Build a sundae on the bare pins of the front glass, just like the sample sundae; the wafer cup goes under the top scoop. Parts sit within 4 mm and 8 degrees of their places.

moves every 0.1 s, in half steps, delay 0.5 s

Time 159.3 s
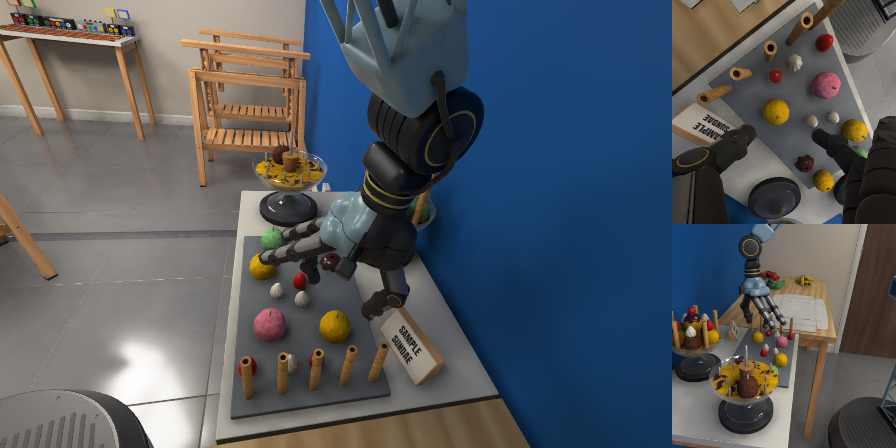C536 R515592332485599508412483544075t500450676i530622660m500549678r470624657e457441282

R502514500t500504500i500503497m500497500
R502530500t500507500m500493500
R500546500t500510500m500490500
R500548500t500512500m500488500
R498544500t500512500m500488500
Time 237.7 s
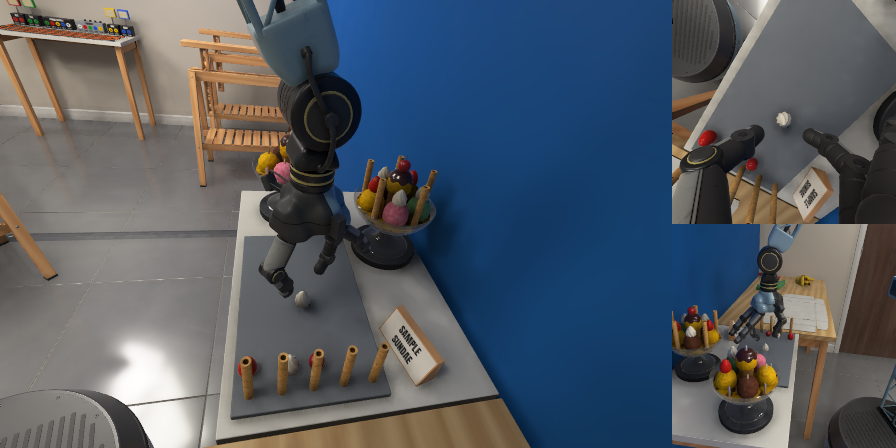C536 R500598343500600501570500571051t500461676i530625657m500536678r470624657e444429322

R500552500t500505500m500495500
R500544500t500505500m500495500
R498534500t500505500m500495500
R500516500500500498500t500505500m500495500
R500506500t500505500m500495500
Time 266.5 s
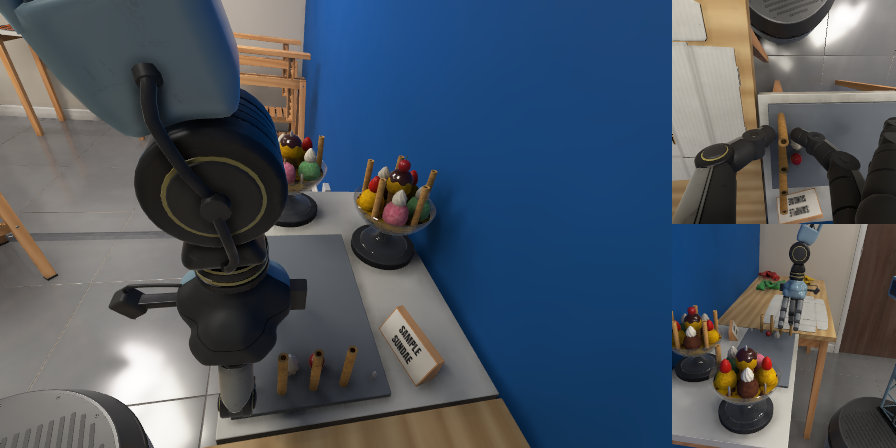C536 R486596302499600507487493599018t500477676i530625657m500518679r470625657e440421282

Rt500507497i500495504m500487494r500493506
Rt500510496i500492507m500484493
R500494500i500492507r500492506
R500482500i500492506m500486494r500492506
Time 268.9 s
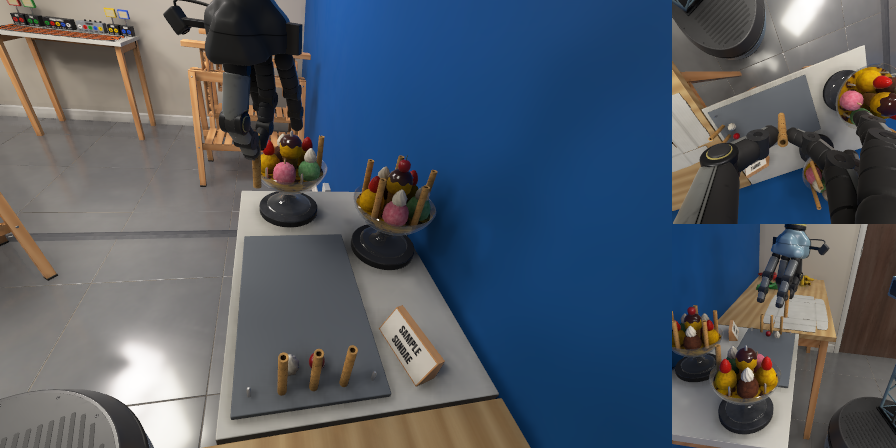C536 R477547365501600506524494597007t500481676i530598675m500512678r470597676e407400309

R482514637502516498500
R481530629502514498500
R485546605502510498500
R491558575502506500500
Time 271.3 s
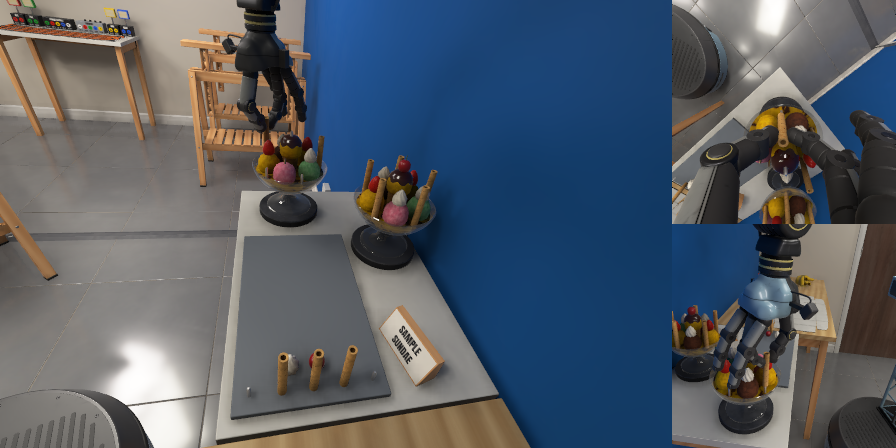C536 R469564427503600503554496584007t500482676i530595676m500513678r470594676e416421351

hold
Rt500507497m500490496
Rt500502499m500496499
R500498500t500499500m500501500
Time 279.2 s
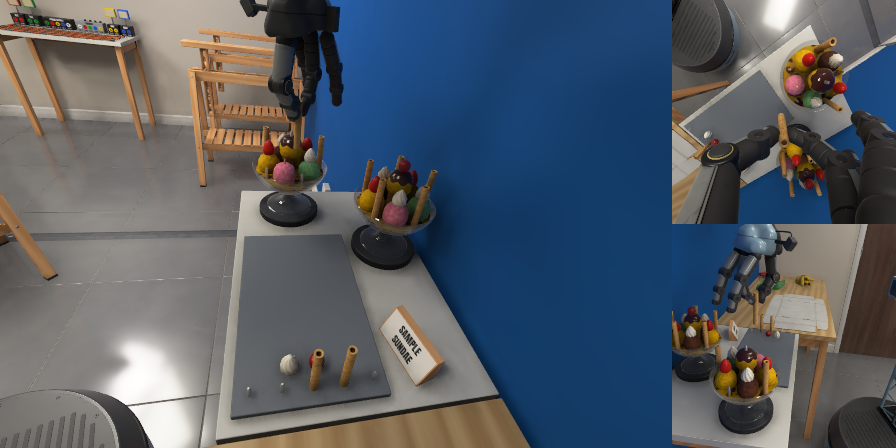C536 R489542397503600505544494590007t500483675i530596676m500514678r470595676e417410326

R496568554
R498560526502502498500
R499544508
R502524500
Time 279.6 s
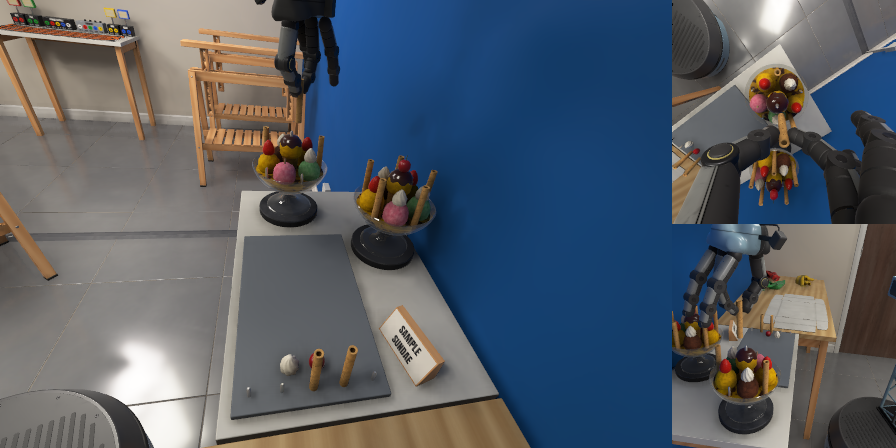C536 R487540424503600505544494590007t500483675i530596676m500514678r470595676e421418341

hold
R500502498
hold
hold
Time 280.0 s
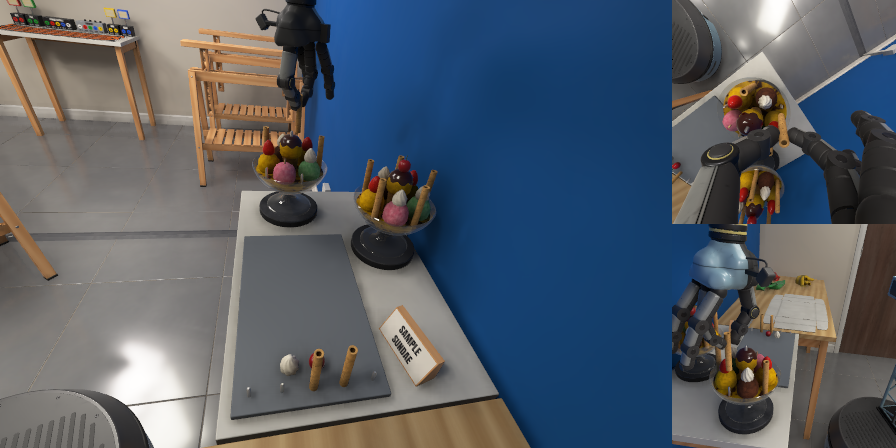C536 R486553437502600505545495589007t500483675i530596676m500514678r470595676e425427352

R502508500
R500518500
R500530500
R500532498
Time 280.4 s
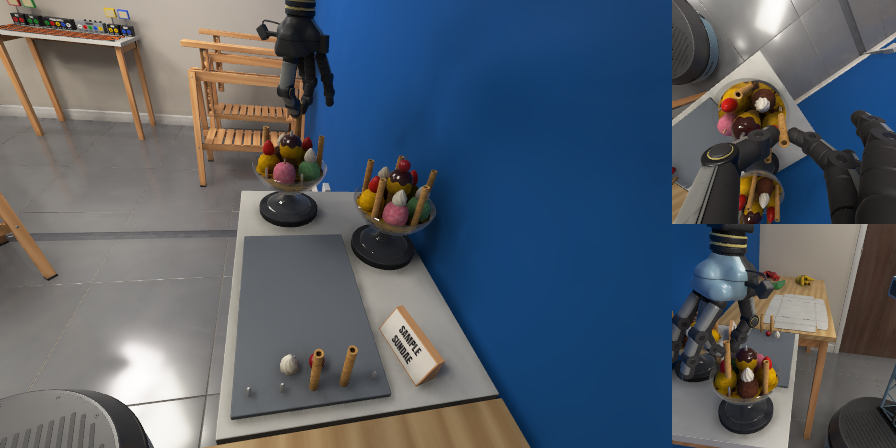C536 R486556437503600506545494589007t500483675i530596676m500514678r470595676e425428352

R500530498
R500526500
R498528500
R500532500
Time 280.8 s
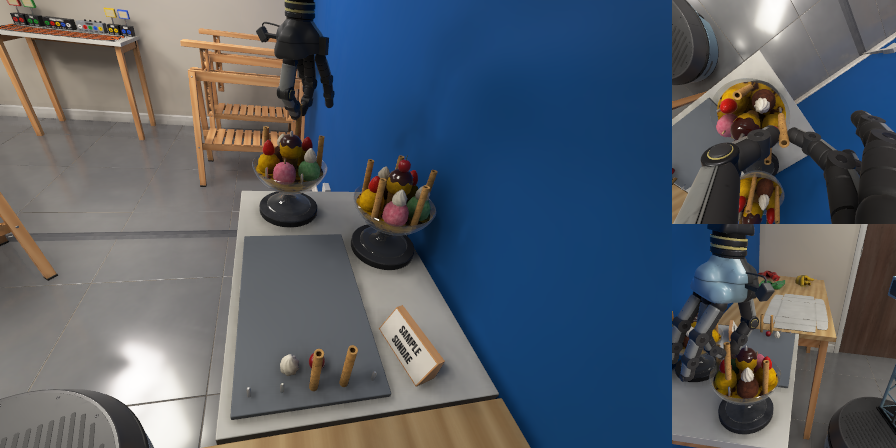C536 R486558437503600506545494589007t500483675i530596676m500514678r470595676e426429353

R500528500
R500520500
hold
hold
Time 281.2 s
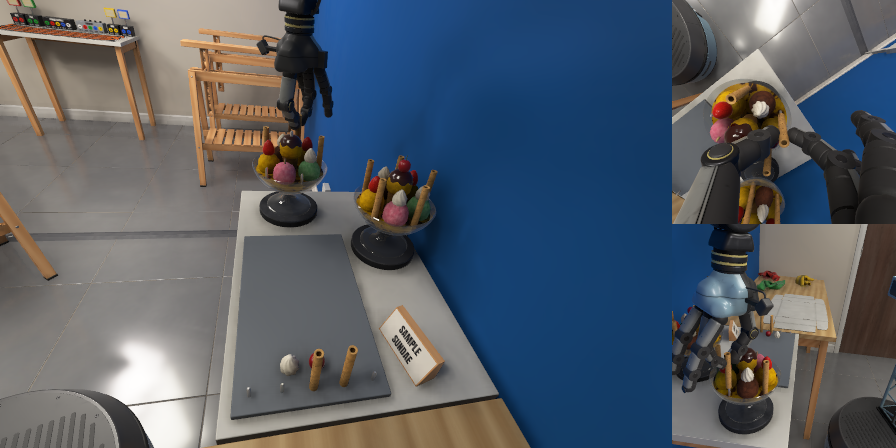C536 R486563437503600506545494589007t500483675i530596676m500514678r470595676e427431354

hold
Rt500504498m500493497
R500498500t500501500m500499500
Rt500499500m500501500
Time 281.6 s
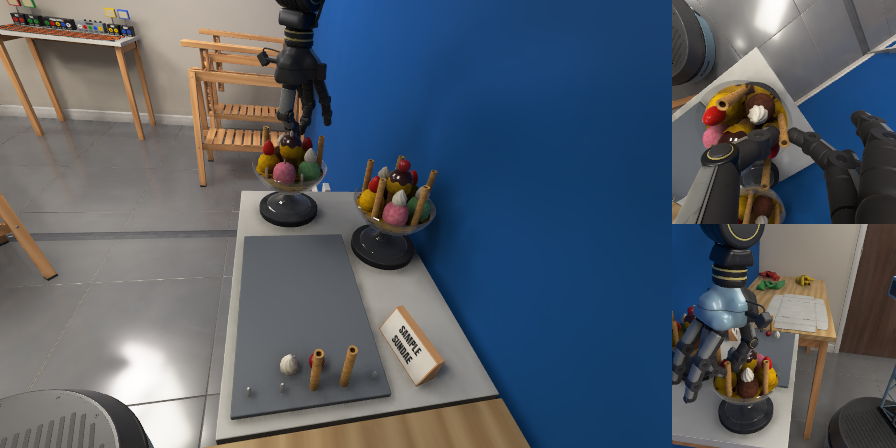C536 R486569437503600506545494589007t500483675i530596676m500514678r470595676e429434356

R500496500t500499500
R500496500t500499500m500500499
R500492500t500499500m500501500
R500482498t500495500i500502499m500505500r500502499
R499468496t500490500i500514492m500510500r500515492
R496450487500502500500t500488500i500517491m500512500r500517491
R490442474500508500500t500487500i500516490m500512500r500516490
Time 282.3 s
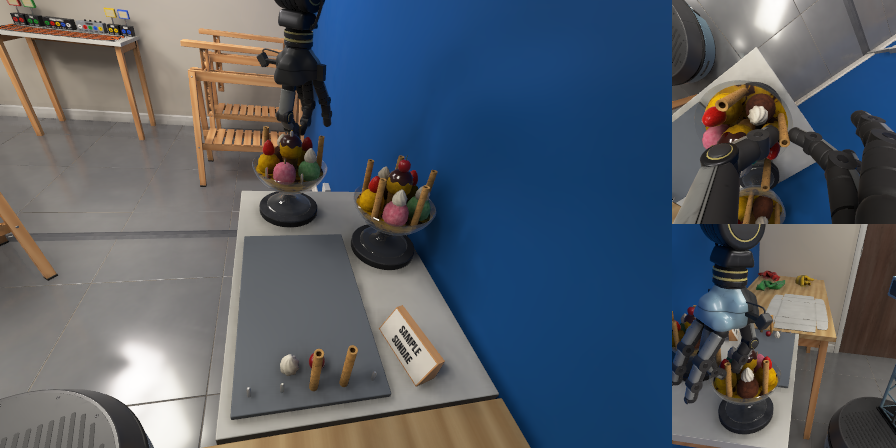C536 R486569437503600506545494589011t500482676i530596676m500516678r470595676e429434356

R480450441500526500500t500488500i500514490m500512500r500515489
R471466407500546502500t500491500i500513490m500509500r500513490
R469486382500570502500i500509493m500506500r500509493
R474502377497586504500i500506496r500506496
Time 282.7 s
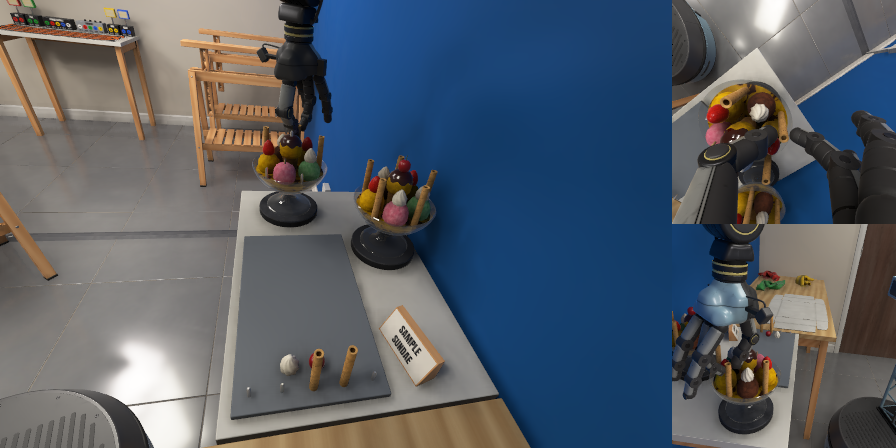C536 R486567437503600506545494589015t500479676i530596675m500518678r470596676e428432355

R479516384497596504500i500503498
R486522393497598504500
R491526396499598504500
R497526400500598502500
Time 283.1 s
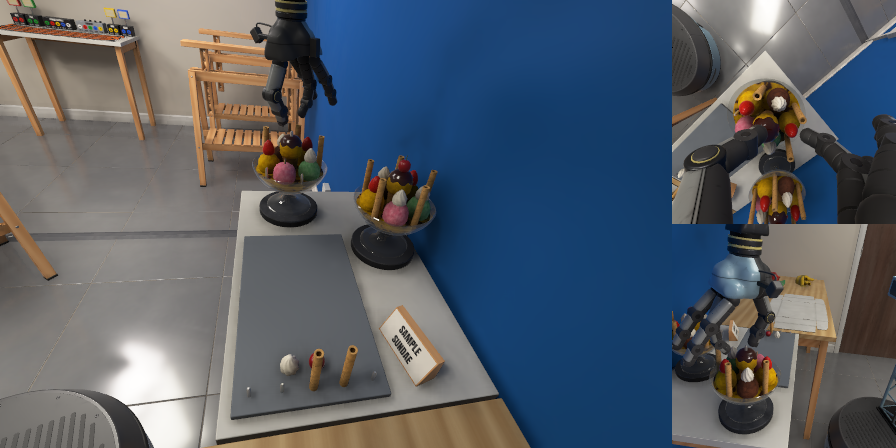C536 R483556426504600505559493580046t500464676i530618662m500534678r470619662e421421347

R500528401500598502500
R502528401500598502500
R505532396499596504500
R510538390502594502500
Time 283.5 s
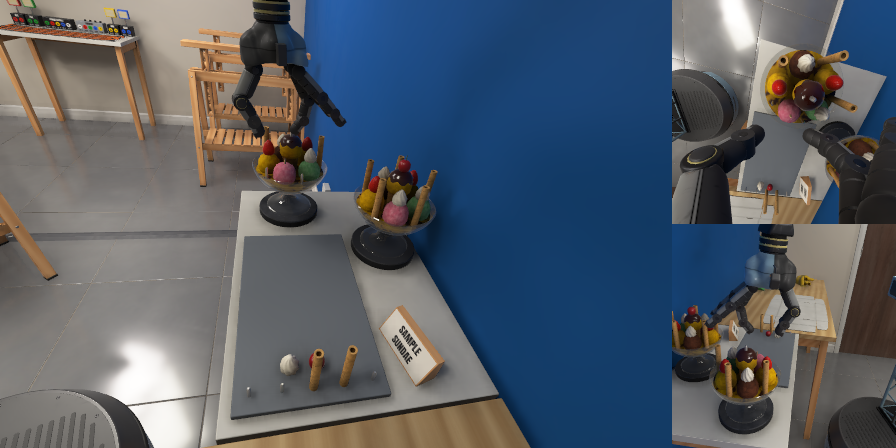C536 R478558403504600502596495529051t500462676i530625657m500536678r470624657e411413342

R515542383502586502500
R520544378502576500500
R527548373500554500500
R533554373500530500500
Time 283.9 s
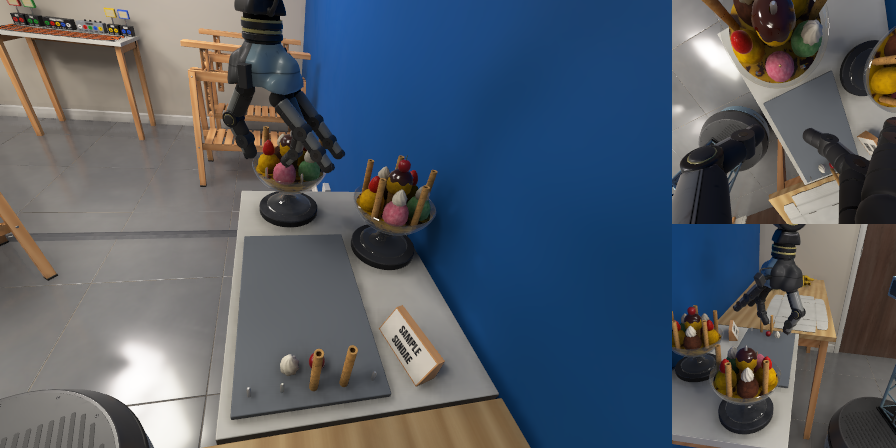C536 R478563385503600500595497469051t500461676i530625657m500536678r470624657e408410341

R539556374498512500500
R545556375
R546558383
R548558394500500500500
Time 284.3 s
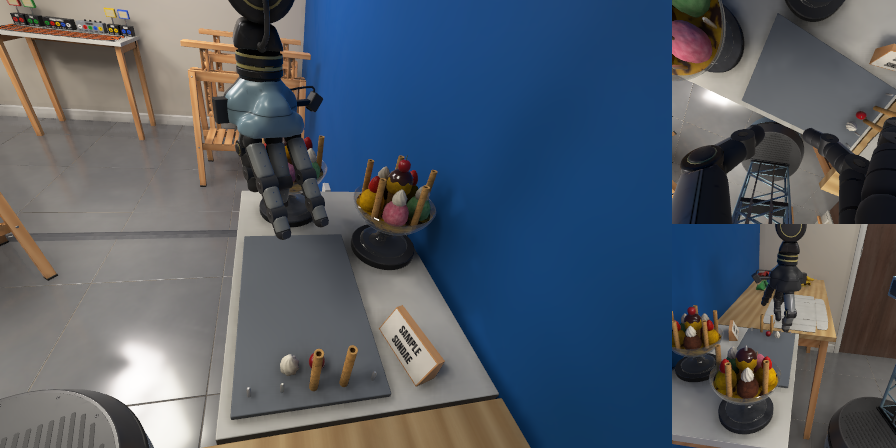C536 R481572359501600500553499415051t500461676i530625657m500536678r470624657e411411339

R543556411
R536550433
R524538461
R511526481
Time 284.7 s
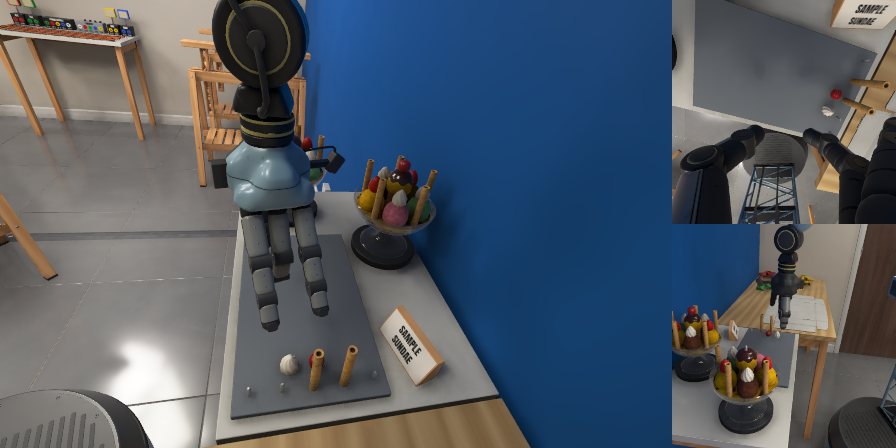C536 R488583334500600499540499408051t500461676i530625657m500536678r470624657e425416331

R505514495
hold
hold
hold
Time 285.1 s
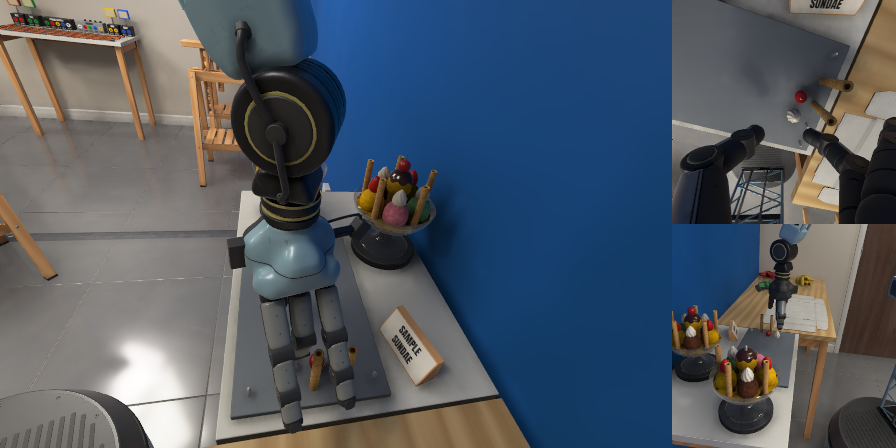C536 R497594316500600500540500408051t500461676i530625657m500536678r470624657e439425322

R500514500t500502500m500498500
R500530498t500505500m500495500
R501546496
R501550496t500505500m500495500
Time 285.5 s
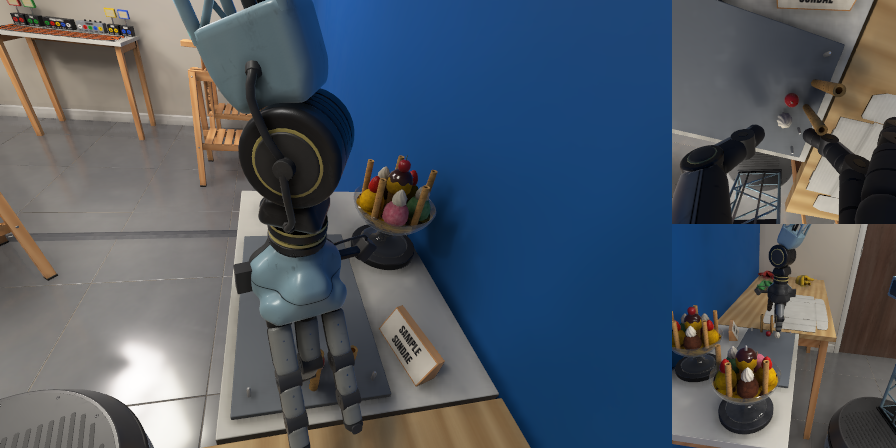C536 R498598313500600499540499408051t500461676i530625657m500536678r470624657e443427320

R498544498t500505500m500495500
R500534500t500505500m500495500
R500518500t500505500m500495500
Rt500505500m500495500
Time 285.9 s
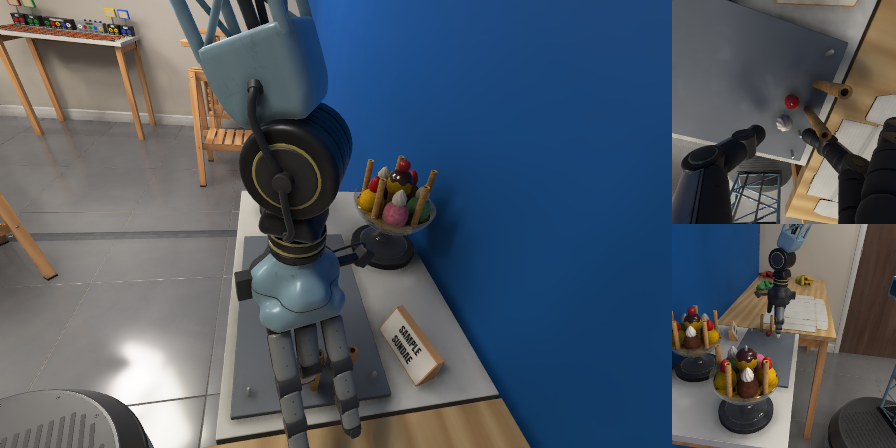C536 R498601313500600499540499408049t500463676i530625657m500535678r470624657e444429320

Rt500505500m500495500
Rt500505500m500495500
Rt500505500m500495500
Rt500505500m500495500
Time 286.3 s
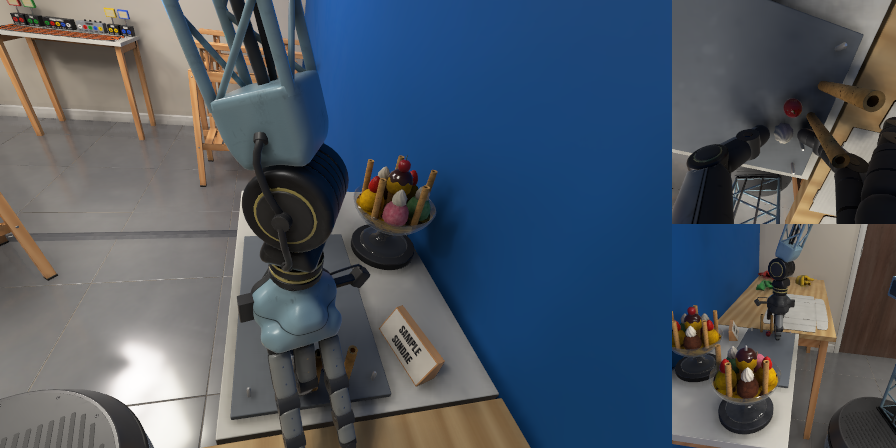C536 R499610313500600499540499408035t500469676i530625657m500528678r470624657e450435320

Rt500502500m500499500
Rt500504498i500499501m500495498r500499501
Rt500507497i500496504m500489496r500495504
R500496500t500510496i500491507m500485494r500493506
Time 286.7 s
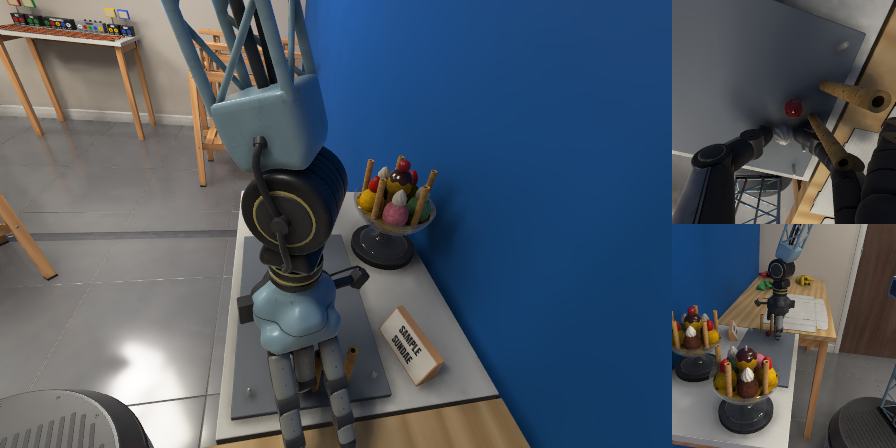C536 R499610313500600500540499408026t500473676i530625657m500522678r470624657e450436319

R500482500i500491508r500493506
R498462502i500492506r500492506
R493442507i500492506r500492506
R483422520i500492505r500492506
R470402538i500492505r500492505
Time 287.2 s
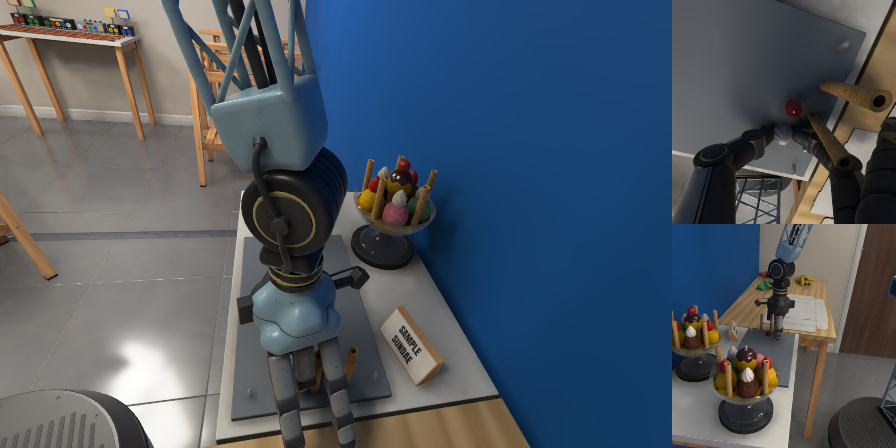C536 R499610313500600500540499408022t500475676i530623659m500520678r470622659e450436319

R458390552i500492505r500492505
R452388568i500492505r500495503
R450394578500494502500i500493504r500494503e395432525
R451402588498486502500e400442518
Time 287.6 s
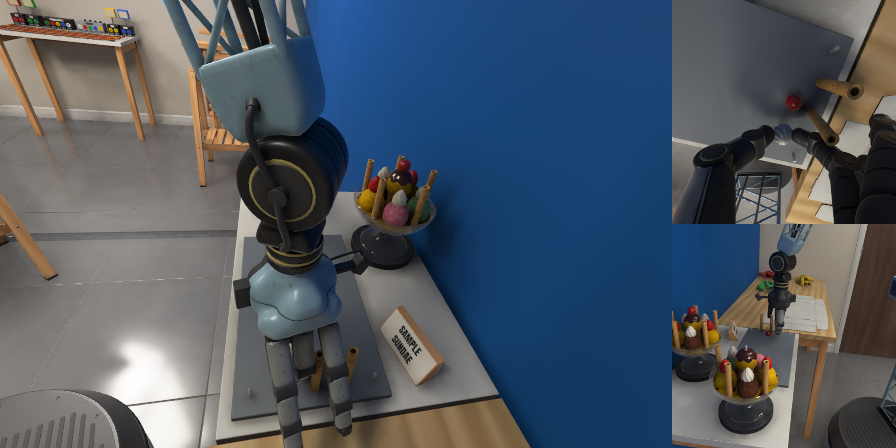C536 R498604313501600499540499408021t500476675i530613666m500520678r470614666e446431320

R451412596498476502500e409452513
R458420605500466502500i500498501m500486495r500495502e419462512
R463430612500458502500e436472511
R468440619500452502500i500498501r500495502
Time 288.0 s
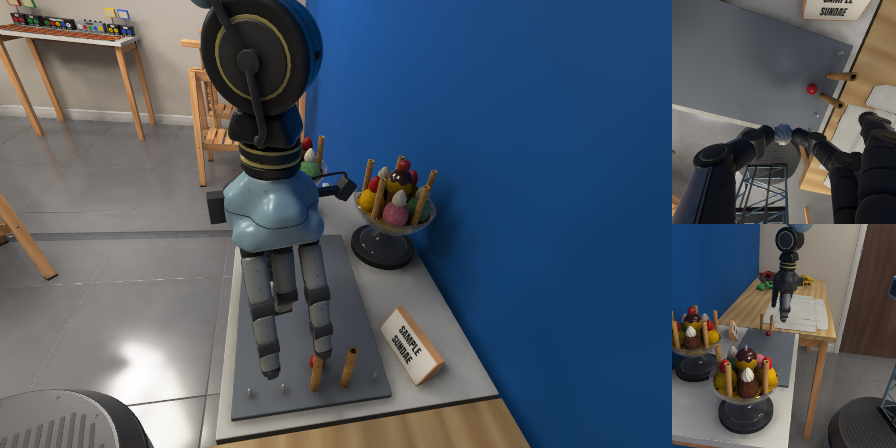C536 R490580324501600500540499408021t500476675i530603673m500520678r470605672e428416325

R475452626500448502500
R483468631500446502500
R492482634500446500500
R502496636502450500500
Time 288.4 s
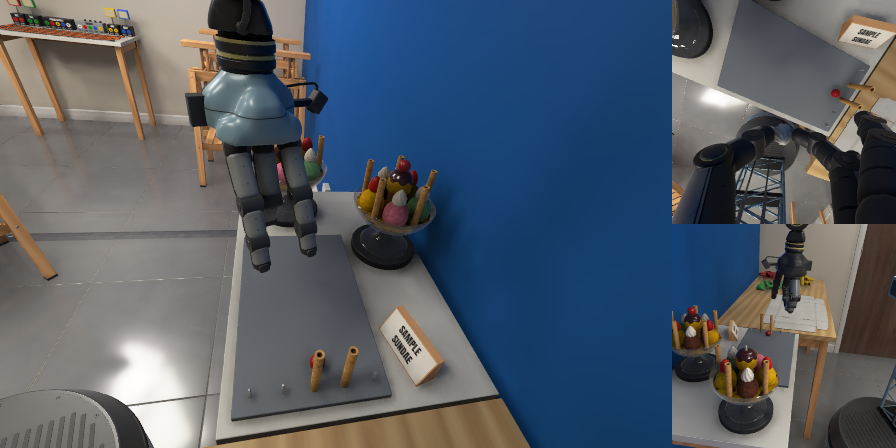C536 R480563344501600499556499417021t500476675i530599675m500520678r470599674e409406328

R511510633502456500500
R520524626502464502500
R524532611502472500500
R527534589502484500500
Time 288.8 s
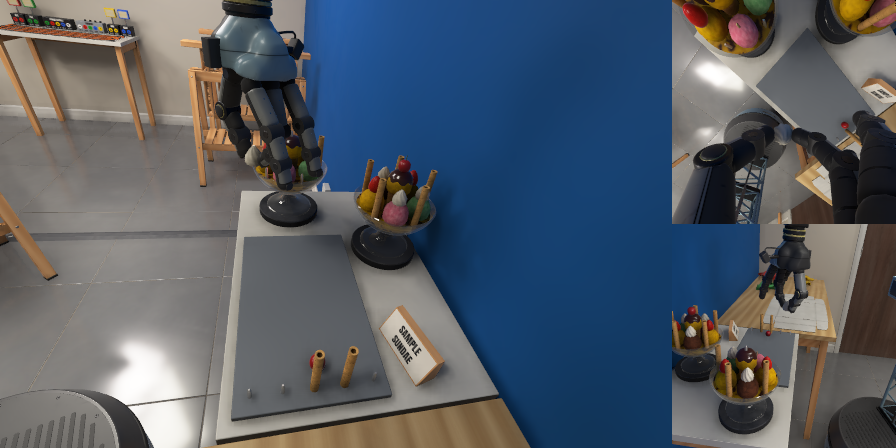C536 R476554366501600499579498439021t500476675i530598675m500520678r470595676e401403332

R523530562502492498500
R517522539
R509512520
hold
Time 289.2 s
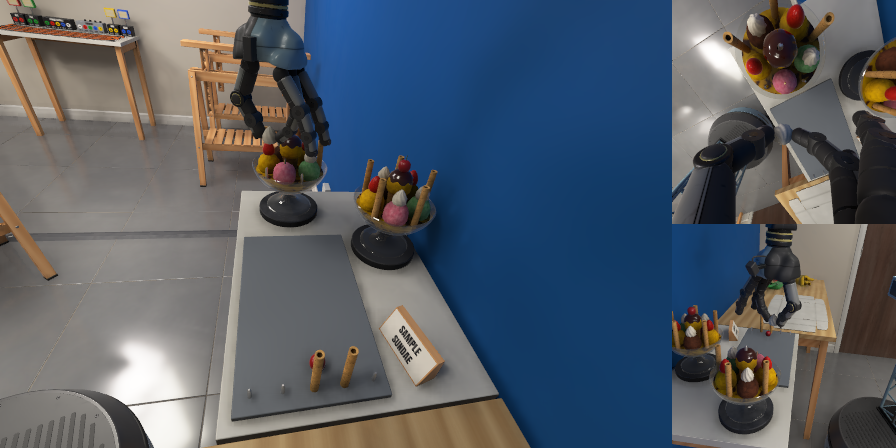C536 R477556393501600499594499467021t500476675i530598675m500520678r470595676e406410343

R502500500500500500500
hold
hold
R500510498
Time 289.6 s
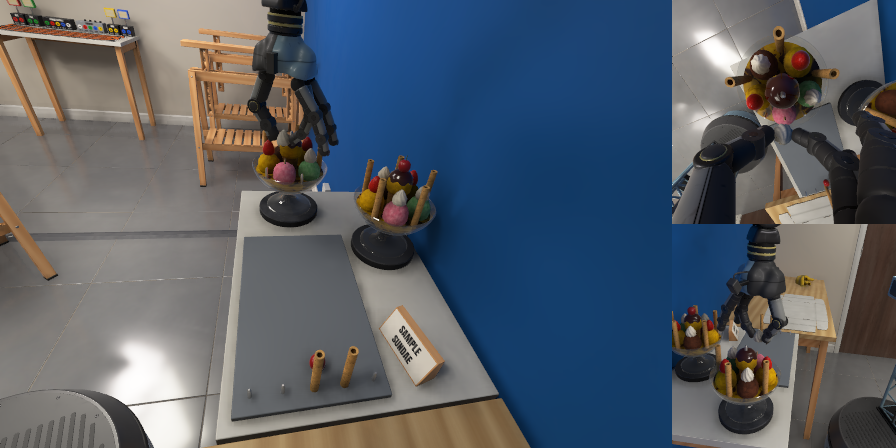C536 R482562407501600499597499475021t500476675i530598675m500520678r470595676e412418351

R503522496
R503536496
R502540498
R500536498
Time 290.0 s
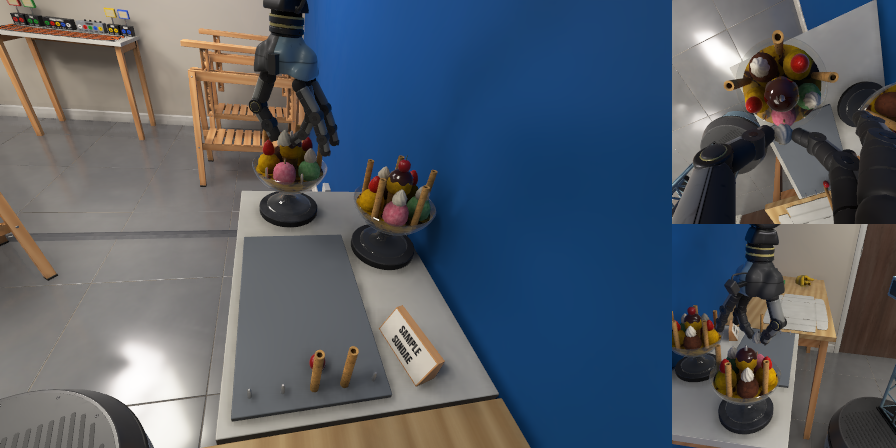C536 R482562408501600499597499475021t500476675i530598675m500520678r470595676e412419352

R500526498
R500522500
R500518500
hold
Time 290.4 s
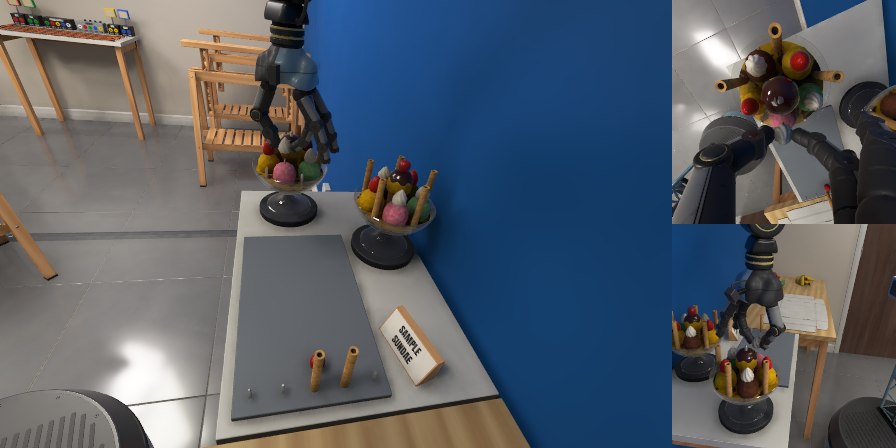C536 R483566407501600499597499475021t500476675i530598675m500520678r470595676e414421353

hold
hold
hold
Rt500505499m500493498
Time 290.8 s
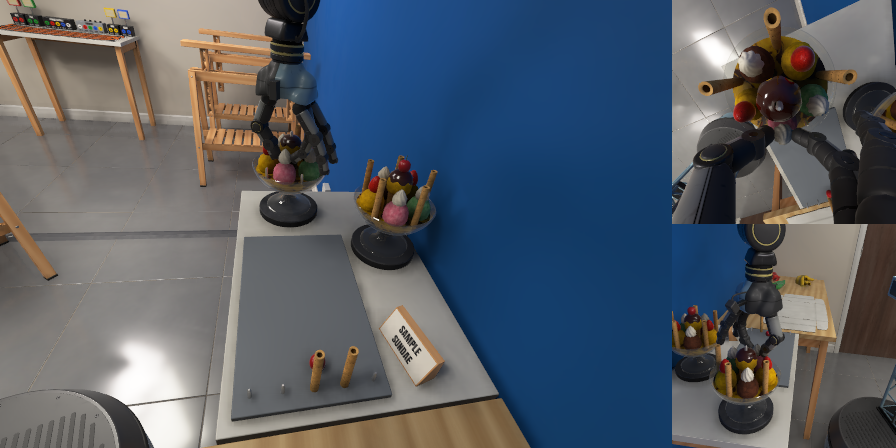C536 R483573407501600499597499475021t500476675i530598675m500520678r470595676e416424355

R500500500t500499500m500499500
R500498500m500501500
R500496500
R500496500t500499500m500501500
R500492500
R500482500t500495500i500502499m500505500r500502499
R499470494t500491500i500514492m500510500r500515492
R500464472500498500500t500488500i500516490m500513500r500517491
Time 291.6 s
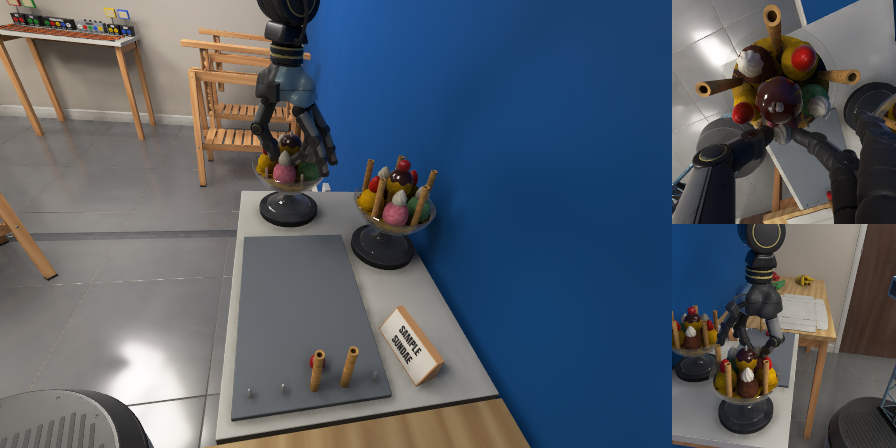C536 R483573407501600499597499475023t500474676i530598675m500521678r470595676e417424356

R501468441500496500500t500491500i500516490r500516490
R506484404500490500500t500495500i500513490r500516489
R511504374500486500500i500511491r500513490
R516520361500478500500i500506495r500510492
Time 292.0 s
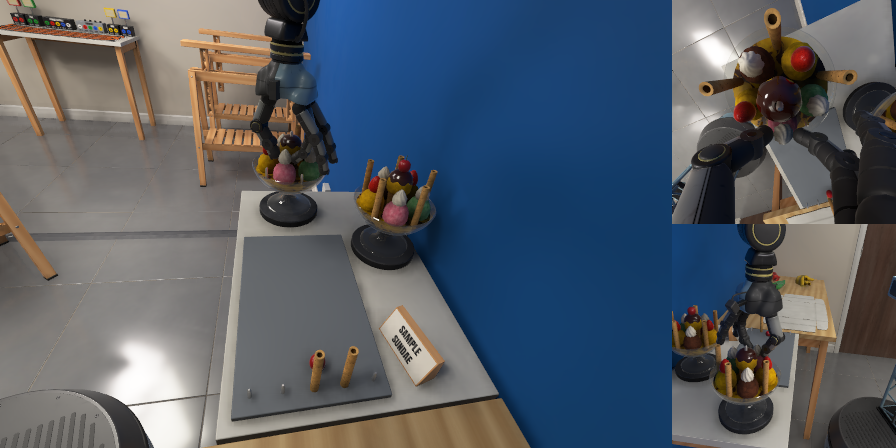C536 R483572407501600499597499475027t500473676i530598675m500523678r470595676e416423355

R521528358500474500500i500509492
R527536360498468500500i500508493r500504496
R530540363498466502500i500504496
R536544366498466502500
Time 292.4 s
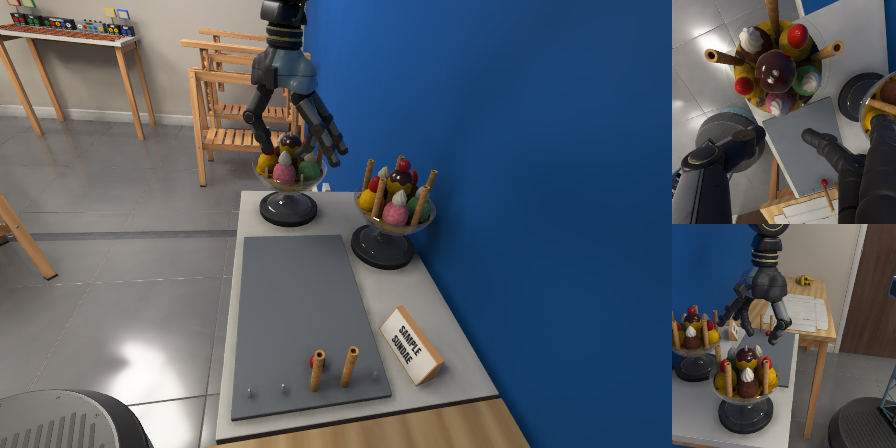C536 R483566400501600500597499477048t500463676i530615665m500534678r470612667e414417347

R542544367500466500500r500503497
R546548367500466500500
R549550372500468500500
R552556378500474500500r500503497
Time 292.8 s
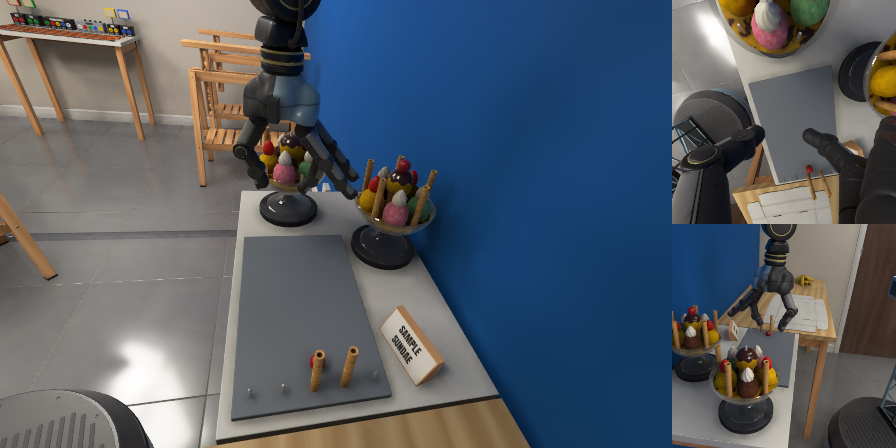C536 R486570372502600500600498493050t500462676i530622659m500536678r470621661e419414333

R553558389500480498500
R546556408498486498500r500503497
R536552433498492498500r500503497
R524540461r500503497
